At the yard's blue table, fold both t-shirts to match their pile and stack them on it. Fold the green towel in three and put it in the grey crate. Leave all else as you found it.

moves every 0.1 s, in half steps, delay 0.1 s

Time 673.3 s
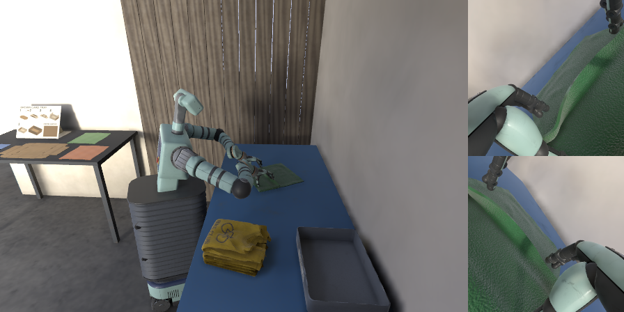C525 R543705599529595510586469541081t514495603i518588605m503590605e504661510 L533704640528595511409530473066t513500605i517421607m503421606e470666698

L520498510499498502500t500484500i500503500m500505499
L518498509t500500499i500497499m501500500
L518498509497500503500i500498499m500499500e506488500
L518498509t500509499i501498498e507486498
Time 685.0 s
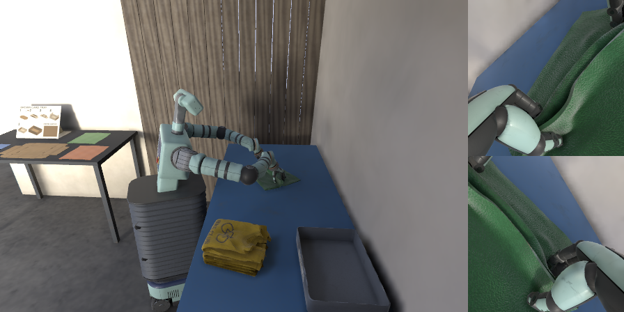C525 R563708605494600498590506544036t512524605i517583606m503563606e513654528 L549709646493600497405493469002t512473604i518459605m503457605e475659693

Rt500504500 Lt506462480i497523486
R498500499500500500500t500504500
R498500499501500496500t500505500
Rt500505500 Li497524486
R500498500501500496500t500506499
Rt500506499
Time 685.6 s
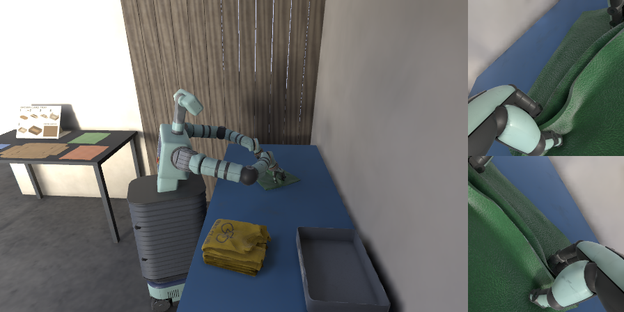C525 R563708605496600498590505544033t512528605i517584606m503563606e513654528 L549709646493600497405493469002t512473604i518459605m503457606e475659693

Rt500506499 Lt506462479m502515492
hold
Rt500504500
Rt501504500 Lt506461479
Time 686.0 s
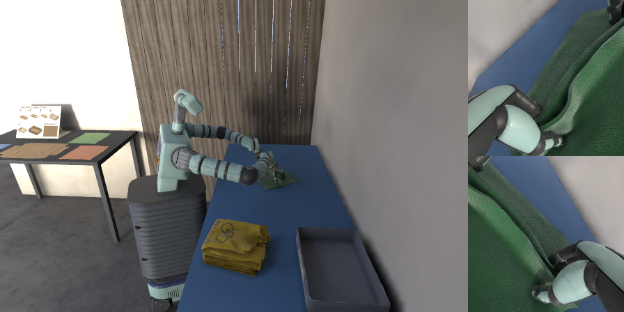C525 R563708605497600499590503544028t512534605i517585605m503563606e513654527 L549709646493600497405493469002t512473605i518459605m503457606e475659693

Rt501505500
Rt501506500
R498500501t501509497i500496501m500496499
Rt503524489i500484502m500490497
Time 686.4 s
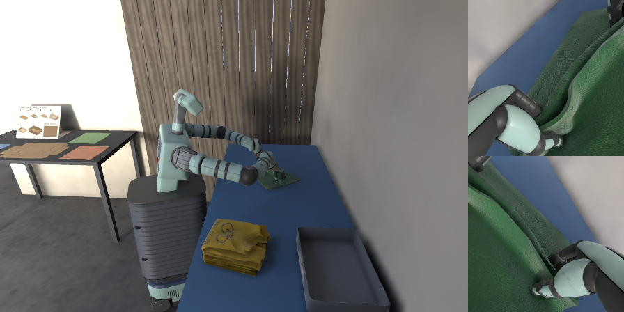C525 R563708605497600499590503544025t512536605i517585605m503563606e513654527 L549709646493600497405493469002t512473605i518459605m503457606e475659693

Rt505534480i500475502m501485496
Rt505532480i500477500m501486496
Rt504526483i500484499
Ri499487498
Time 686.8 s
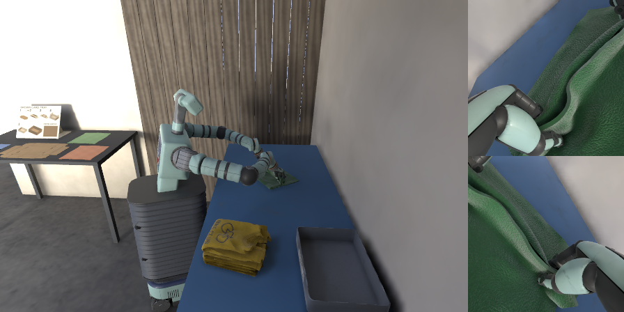C525 R563708605497600499590503544003t515549601i517568609m504561605e513654527 L549709646493600497405493469002t512473605i518459605m503457606e475659693

Rm500485495
Rt503524483
Ri500488498
hold
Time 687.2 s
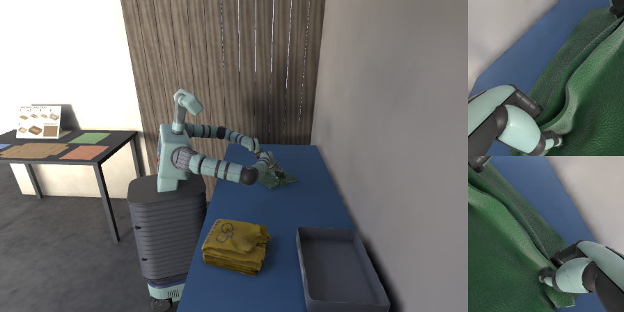C525 R563708605497600499590503544000t515552600i517568608m502561605e513654527 L549709646493600497405493469002t512473605i518459605m503457606e475659693

hold
Rm501484494
R498498499t502522485 L498498501
R498496499 L498494501
Rm502484495 L499494502501500498500
R498496501 L498494501
R498494501t502521484 L496494499501500498500
